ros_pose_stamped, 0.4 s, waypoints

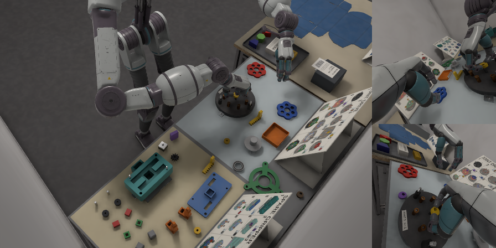R 531 74 898, 1 2 -100, 53 85 2, 10, tips 25 36 133, 27 77 135, 9 56 79. L 610 268 970, 35 -32 -88, -66 58 -48, 30, tips 21 -33 153, 30 -83 155, 6 -83 155. Base. Camera 1150 -829 2249, -40 38 -83, 66 75 3
right_pose: {position: {x: 0.5310, y: 0.0744, z: 0.8982}, orientation: {x: 0.277, y: 0.961, z: 0.010, w: 0.002}}
right_gripper: {position: 0.0101}
right_thumb: {thumb_x: 0.0246, thumb_y: 0.0360, thumb_z: 0.1327}
right_index: {index_x: 0.0271, index_y: 0.0773, index_z: 0.1353}
right_middle: {middle_x: 0.0087, middle_y: 0.0557, middle_z: 0.0790}
left_pose: {position: {x: 0.6101, y: 0.2683, z: 0.9696}, orientation: {x: -0.397, y: 0.884, z: -0.224, w: 0.099}}
left_gripper: {position: 0.0299}
left_thumb: {thumb_x: 0.0213, thumb_y: -0.0329, thumb_z: 0.1534}
left_index: {index_x: 0.0296, index_y: -0.0833, index_z: 0.1547}
left_middle: {middle_x: 0.0058, middle_y: -0.0830, middle_z: 0.1547}
base: {forward: 0.0000, left: 0.0000, turn_left: 0.000}

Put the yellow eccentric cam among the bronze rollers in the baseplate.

right_pose: {position: {x: 0.5320, y: 0.0742, z: 0.8965}, orientation: {x: 0.277, y: 0.961, z: 0.009, w: 0.003}}
right_gripper: {position: 0.0000}
right_thumb: {thumb_x: 0.0256, thumb_y: 0.0450, thumb_z: 0.1293}
right_index: {index_x: 0.0284, index_y: 0.0677, index_z: 0.1313}
right_middle: {middle_x: 0.0088, middle_y: 0.0549, middle_z: 0.0797}
left_pose: {position: {x: 0.6101, y: 0.2686, z: 0.9694}, orientation: {x: -0.397, y: 0.884, z: -0.224, w: 0.099}}
left_thumb: {thumb_x: 0.0213, thumb_y: -0.0321, thumb_z: 0.1533}
left_index: {index_x: 0.0296, index_y: -0.0835, index_z: 0.1547}
left_middle: {middle_x: 0.0057, middle_y: -0.0828, middle_z: 0.1546}
base: {forward: -0.0002, left: 0.0001, turn_left: 0.000}
